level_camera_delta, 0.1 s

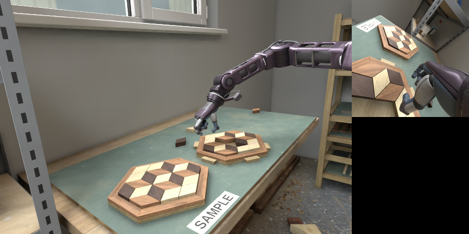R 97 286 792, 3 100 -5, -88 0 -47, 26, tips 13 12 91, 13 66 92, 5 36 62, -9 34 55, -18 33 47. Base. Camera 359, -1 26 97, 100 5 0

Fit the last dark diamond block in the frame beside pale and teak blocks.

R446500540504530502501t499500500i500500500m500500500r500500501l500500501
